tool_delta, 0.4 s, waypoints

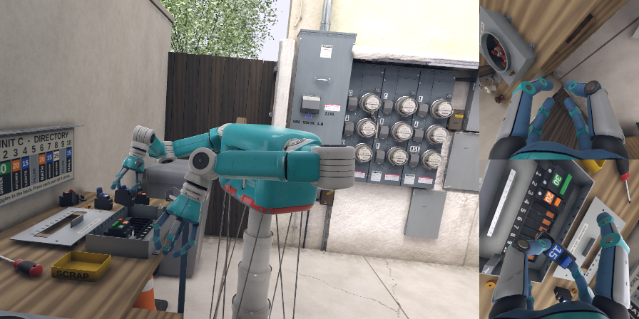R -403 346 1146, -20 94 -27, -94 -11 33, 37, tips 0 -25 122, 75 0 122, 0 26 122, -83 0 119. L -136 337 673, -32 90 -28, 0 29 96, 27, tips 0 21 123, 21 0 123, 0 -20 123, -21 0 123. Base. Camera 521, 1 17 99, 100 -9 0

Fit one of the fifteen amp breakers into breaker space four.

R542456517516503476486t500532480i500500500m500457467r500500500 L500500500500500500501t500501499i500500500m500500500r500500500 B500500500
